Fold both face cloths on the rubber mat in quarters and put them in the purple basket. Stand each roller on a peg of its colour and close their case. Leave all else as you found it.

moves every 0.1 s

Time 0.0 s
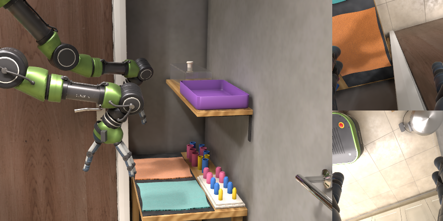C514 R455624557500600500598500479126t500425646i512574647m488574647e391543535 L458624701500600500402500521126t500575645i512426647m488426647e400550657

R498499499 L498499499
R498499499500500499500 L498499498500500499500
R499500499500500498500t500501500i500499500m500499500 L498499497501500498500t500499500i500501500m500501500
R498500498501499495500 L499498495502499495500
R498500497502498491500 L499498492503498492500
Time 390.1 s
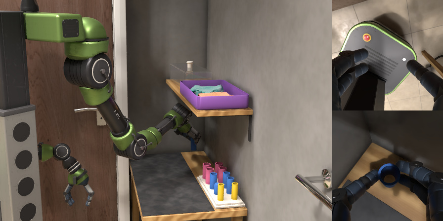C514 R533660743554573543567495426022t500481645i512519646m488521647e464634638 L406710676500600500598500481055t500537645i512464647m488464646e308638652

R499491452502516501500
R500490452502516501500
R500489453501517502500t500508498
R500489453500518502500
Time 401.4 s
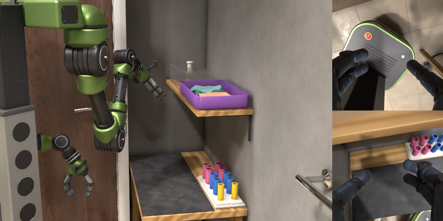C514 R493595708568573505507500400045t500468645i512531647m488531647e445625641 L406697676500600500598500481055t500537645i512464647m488464646e308627652

R500471499e500473501 L499472499e500474500
R500473499e500474500 L499473499e500474500
R500474498e500475499 L500474499e500474500
R500474498e500475499 L500474499e500474500
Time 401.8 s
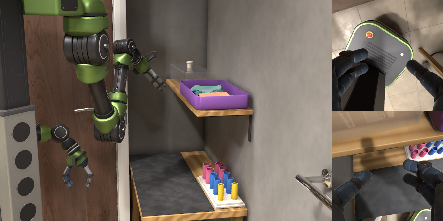C514 R494585708568573505507500400045t500468645i512531647m488531647e446616642 L406688676500600500598500481055t500537645i512464647m488464646e308618652

R500474498e499475498 L500475499e501474500
R500473499e499474499 L500474499e501474500
R500473499e500474499 L500474499e500474500
R499473499e500474500 L500473499e500474500
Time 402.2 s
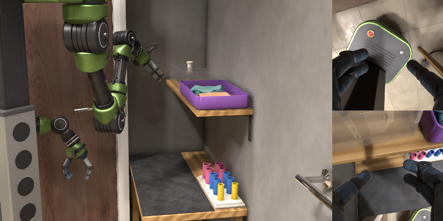C514 R494576708568573505507500400045t500468645i512531647m488531647e446607641 L406679676500600500598500481055t500537645i512464647m488464646e308609652

R499473499e500474500 L500473499e500474500
R499473499e500474499 L500474499e500474500
R500473499e500474499 L500474499e500473500
R500473499e500474499 L500473499e500473500
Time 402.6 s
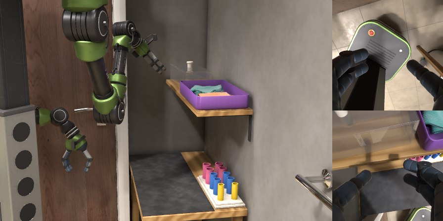C514 R493567708568573505507500400045t500468645i512531647m488531647e445598641 L406670676500600500598500481055t500537645i512464647m488464646e308600652

R500473498e500474499 L500472499e500473500
R500473498e500474499 L500472499e500473500
R500475498e499475497 L499475499e501473500
R500479499e499476494 L499480499e501474500
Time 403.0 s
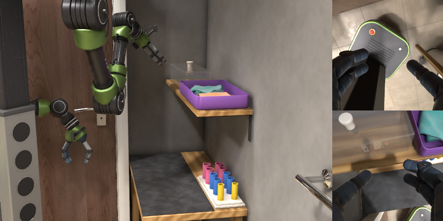C514 R494558708568573505507500400045t500468645i512531647m488531647e445589641 L406661676500600500598500481055t500537645i512464647m488464646e308591652

R500485499e499483495 L500486499e501481500
hold
hold
hold
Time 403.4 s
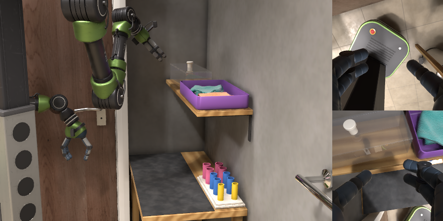C514 R494555708568573505507500400045t500468645i512531647m488531647e445584640 L406658676500600500598500481055t500537645i512464647m488464646e308586652

R501497501
R504495504
R509492510
R514490516501500499500
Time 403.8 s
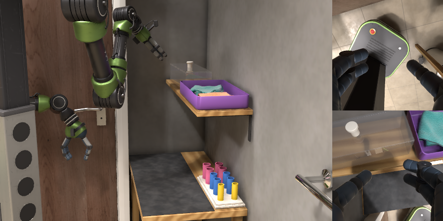C514 R495554710568573505507500400045t500468645i512531647m488531647e446583642 L406658676500600500598500481055t500537645i512464647m488464646e308586652

R519489521
R523489524
R527491524
R529493524
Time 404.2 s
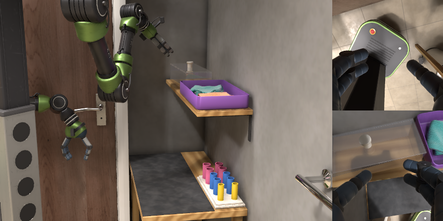C514 R502551718568573505507500400045t500468645i512531647m488531647e450579648 L406657676500600500598500481055t500537645i512464647m488464646e308586652

R531496523
R531498522
R531499519
R529500517
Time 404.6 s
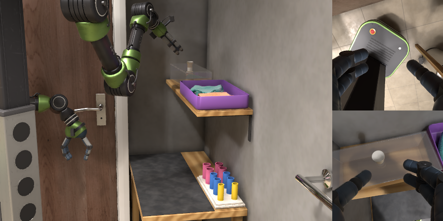C514 R513550726568573505507500400045t500468645i512531647m488531647e456574653 L406657676500600500598500481055t500537645i512464647m488464646e308586652

R525501513
R520502510
R514501506
R509501504 L499499499
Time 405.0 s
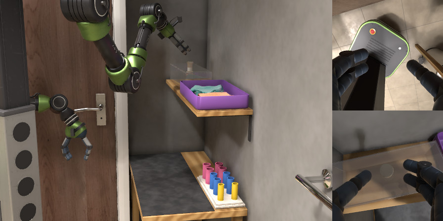C514 R521551730568573505507500400045t500468645i512531647m488531647e460572655 L406657676500600500598500481055t500537645i512464647m488464646e308586652

hold
R502500500
hold
hold
hold
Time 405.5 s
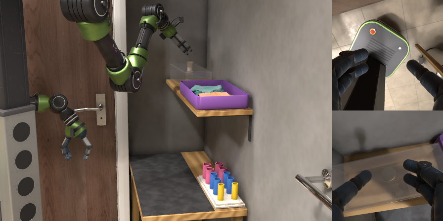C514 R522551731568573505507500400045t500468645i512531647m488531647e460571655 L406657676500600500598500481055t500537645i512464647m488464646e308586652

R500499499500501501500
R501499499500502502500
R502499500500504504500
R504500500501506506500
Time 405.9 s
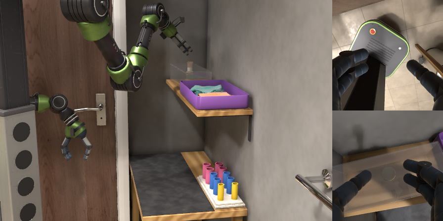C514 R523551731566575503504500400045t500468645i512531647m488531647e461570656 L406657676500600500598500481055t500537645i512464647m488464646e308586652

R505502501501509508500
R506506502500511509500
R506511502500511509500
R506516502500511508500
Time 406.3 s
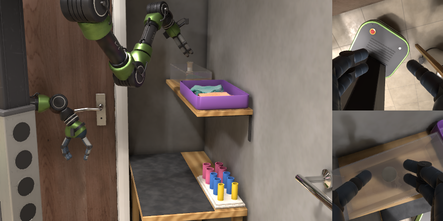C514 R525554732558581496492501400045t500468645i512531647m488531647e463567659 L406657676500600500598500481055t500537645i512464647m488464646e308586652

R504520500500507506500
R502521500500504503500
R500520499
R500518499
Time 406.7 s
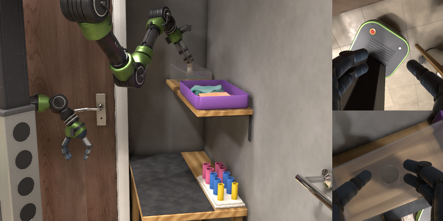C514 R526561732555584493487500401045t500468645i512531647m488531647e464567658 L406657676500600500598500481055t500537645i512464647m488464646e308586652

R499514498
R500511498
R500507499
R500505499
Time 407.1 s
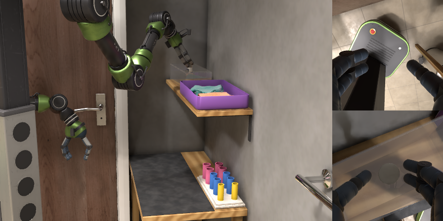C514 R526565732555583493487500401045t500468645i512531647m488531647e463569656 L406657676500600500598500481055t500537645i512464647m488464646e308586652

hold
hold
Rt500504500i500496500m500495500
R499501499t500505500i500495500
Ri500495500m500495500
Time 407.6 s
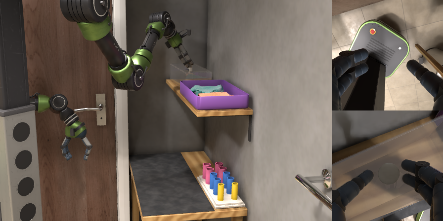C514 R526565732555583493487500401039t500472645i512527647m488528647e463570656 L406657676500600500598500481055t500537645i512464647m488464646e308586652

Rt500505500i500495500m500494500
Rt500505500i500495500
Rt500505500i500495500m500494500
Rt500505500i500495500m500494500
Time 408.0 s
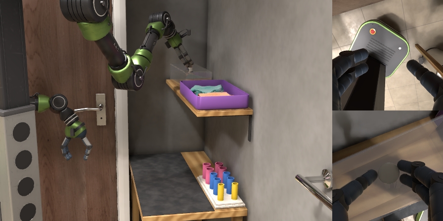C514 R526565732555583493487500401028t500477645i512522647m488524647e463570656 L406657676500600500598500481055t500537645i512464647m488464646e308586652

Rt500504500i500495500m500494500
Rt500504500i500499500m500494500
Rt500499500m500494500
Rt500499500m500494500
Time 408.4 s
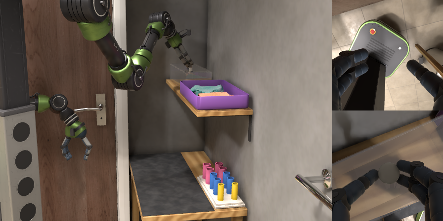C514 R526565732555583493487500401024t500479646i512521647m488518647e463570656 L406657676500600500598500481055t500537645i512464647m488464646e308586652

Rm500494500
Rm500494500
Rt500504499i500496499m500497499
Rt500510497i500491498m500493497
Rt500516494i500487496m500488495
Rt500516493i500486495m500486494
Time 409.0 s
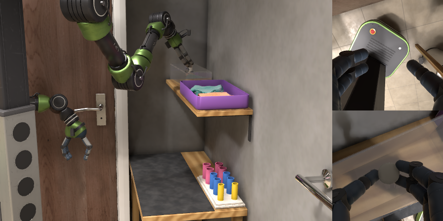C514 R526565732555583493487500401018t500481645i512519647m488515646e463570656 L406657676500600500598500481055t500537645i512464647m488464646e308586652

Rt500516494i500486495
Rm500487495
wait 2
R500499499
R500497499
R499493499
R499489498
R498485497
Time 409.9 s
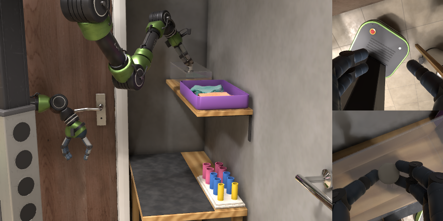C514 R526564732554584493487500401018t500481645i512519647m488515646e463569656 L406657676500600500598500481055t500537645i512464647m488464646e308586652

R496483496
R495482496
R494484496
R494487497i500485495m500489497
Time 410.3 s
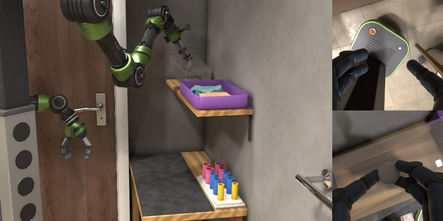C514 R524559731555583493487500401016t500483644i512519646m488513646e463568658 L406657676500600500598500481055t500537645i512464647m488464646e308586652

R495491497
hold
hold
hold
R499496498
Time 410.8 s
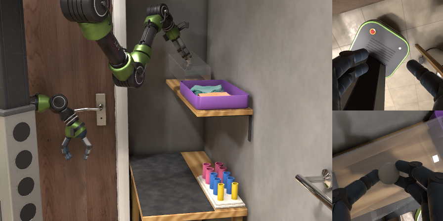C514 R523557731555583493487500401016t500483644i512519647m488513646e463567658 L406657676500600500598500481055t500537645i512464647m488464646e308586652

R499494498499500499500
R498489498498500499500
R497486497496500499500
R494480495495500498500
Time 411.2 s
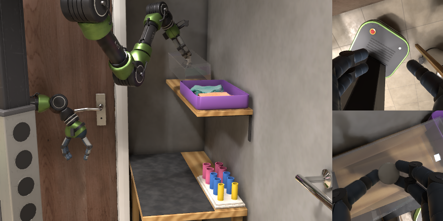C514 R523555731555583491487498401015t500483644i512519647m488513646e463566660 L406657676500600500598500481055t500537645i512464647m488464646e308586652

R491477493494500498500
R485477490494500497500
R479480487495500497500
R475484485496500497500
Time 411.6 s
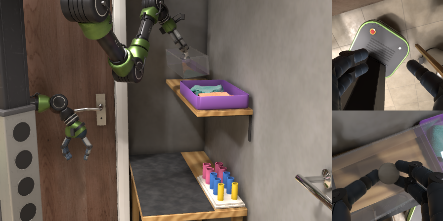C514 R519548728558580486487492401015t500483644i512519647m488513646e461563663 L406657676500600500598500481055t500537645i512464647m488464646e308586652

R473488485497500497500
R475492486
R479495488499500498500
R485497491
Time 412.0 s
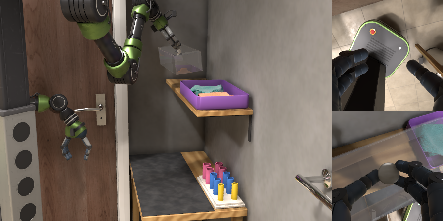C514 R510545724560578484487490401015t500483644i512519647m488513646e457565663 L406657676500600500598500481055t500537645i512464647m488464646e308586652

R490498494499501499500
hold
hold
R499499498
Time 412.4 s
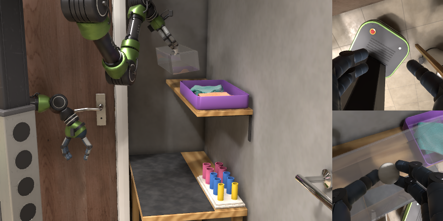C514 R508545722561578483486489402015t500483644i512519647m488513646e455566663 L406657676500600500598500481055t500537645i512464647m488464646e308586652

hold
Rt500513495i500484494
hold
R499498498
R497498497
R494498495
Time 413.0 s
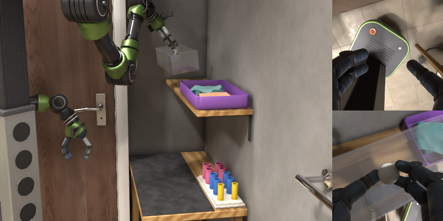C514 R508545722561578483486489402015t500483644i512519647m488513646e455566663 L406657676500600500598500481055t500537645i512464647m488464646e308586652

R490499492
R485500489
R481500486500500499500
R476502483
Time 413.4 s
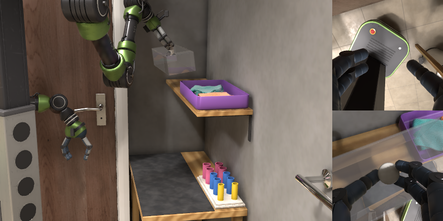C514 R503545719561577483486489402015t500483644i512519647m488513646e453568661 L406657676500600500598500481055t500537645i512464647m488464646e308586652

R471504480500501499500
R468507478
R466510475500501499500
R468516474500501499500
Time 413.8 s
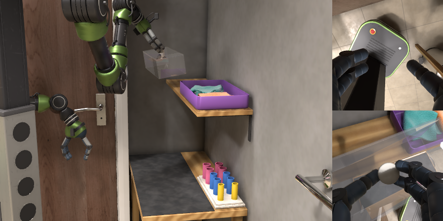C514 R492548712562577483485490402015t500483644i512519647m488513646e447573657 L406657676500600500598500481055t500537645i512464647m488464646e308586652

R473523474
R480530478
R486536482
R491541486
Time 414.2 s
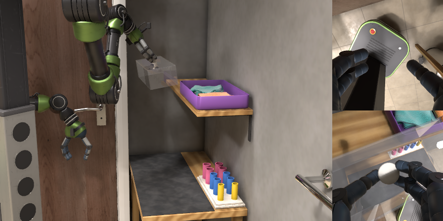C514 R485559705562576482485489402015t500483644i512519647m488513646e441581647 L406657676500600500598500481055t500537645i512464647m488464646e308586652

R493543489
R495543490
R496543489
R498543488
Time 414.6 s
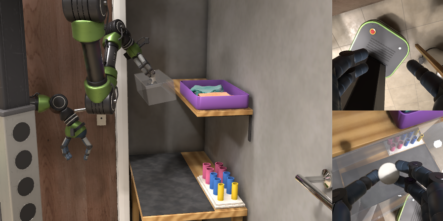C514 R483574702562576482485489402015t500483644i512519647m488513646e439588634 L406657676500600500598500481055t500537645i512464647m488464646e308586652

R500543486
R502542484
R504541481501499500500
R505540479
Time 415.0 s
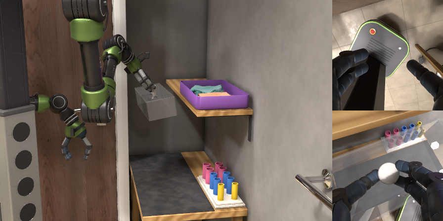C514 R484589696562577482485489402015t500483644i512519647m488513646e438592620 L406657676500600500598500481055t500537645i512464647m488464646e308586652

R506539477501498500500
R507538476500498499500
R508536475500498499500
R508536473
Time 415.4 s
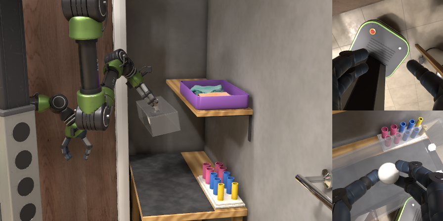C514 R487602689563576484487490401015t500483644i512519647m488513646e436595605 L406657676500600500598500481055t500537645i512464647m488464646e308586652

R509535472501499499500
R510533471501499498500
R512532470
R514530469500500498500
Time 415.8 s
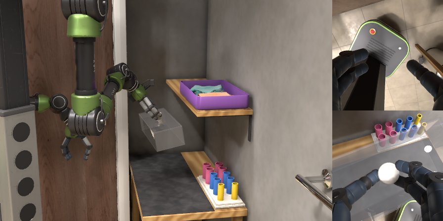C514 R491614679564575485488491401015t500483644i512519647m488513646e433595591 L406657676500600500598500481055t500537645i512464647m488464646e308586652

R516529469500500498500t500512496i500484493
R517527469501500497500
R519526469501501497500
R521525468501501496500
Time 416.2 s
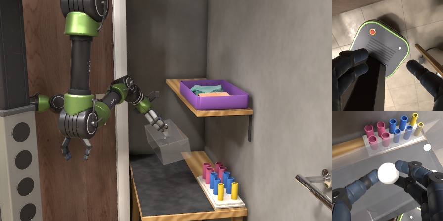C514 R497624668566574485487492401015t500482645i512518646m488512646e429593580 L406657676500600500598500481055t500537645i512464647m488464646e308586652

R522523468501501496500
R523522468501501496500
R524520468501502497500
R525518469501503497500
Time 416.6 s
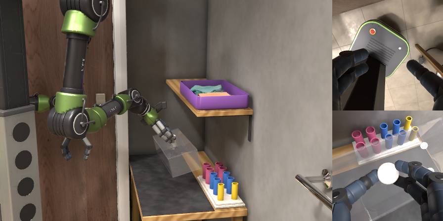C514 R505632658568571485485493401015t500482645i512518646m488512646e422592575 L406657676500600500598500481055t500537645i512464647m488464646e308586652

R526516471501503496500
R525513475501504496500
R523511478500504496500
R519508481500504497500
